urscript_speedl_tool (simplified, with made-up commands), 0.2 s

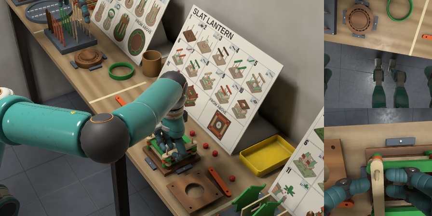R 23 894 879, 0 100 0, -53 0 85, 18, tips 0 -18 130, 12 17 131, -12 17 131. L -284 690 1327, 0 100 0, 63 0 -77, 126, tips 0 75 145, 12 -74 147, -12 -74 147. Base. Camera 953, 0 64 77, 100 0 0

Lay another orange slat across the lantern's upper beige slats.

right: speedl(in_tool([0.001, 0.018, -0.170, 0.00, 0.00, 0.09]), a=5)
right: rq_move(218)
right: set_thumb([0.000, 0.000, 0.000])
right: set_index([0.000, 0.000, 0.000])
right: set_middle([0.000, 0.000, 0.000])
left: speedl(in_tool([0.000, 0.000, 0.000, 0.00, 0.00, 0.00]), a=5)
left: rq_move(0)
left: set_thumb([0.000, 0.000, 0.000])
left: set_index([0.000, 0.000, 0.000])
left: set_middle([0.000, 0.000, 0.000])
set_base([0.000, 0.000, 0.00])
